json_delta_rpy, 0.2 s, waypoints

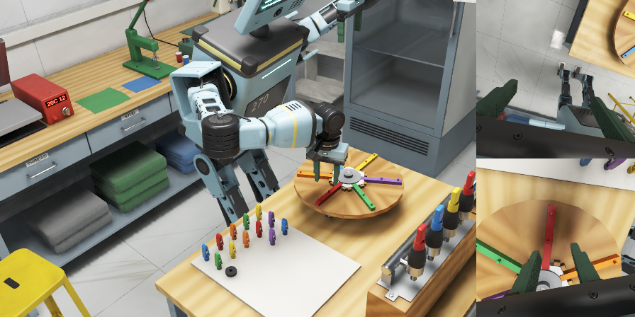R 453 -204 136, -1 0 -100, -97 -25 1, 44. L 276 256 399, 0 0 -100, 0 -100 0, 110. Base. Camera 1028 -1241 1023, -55 62 -56, 78 61 -8

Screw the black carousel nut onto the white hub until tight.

{"right": {"position": {"x": -27.6, "y": -110.8, "z": -15.9}, "rotation": {"roll": -0.2, "pitch": -0.2, "yaw": 12.3}}, "left": {"position": {"x": 0.2, "y": 0.5, "z": 0.3}}, "base": {"forward": 0.1, "left": 0.5, "turn_left": 0.0}}
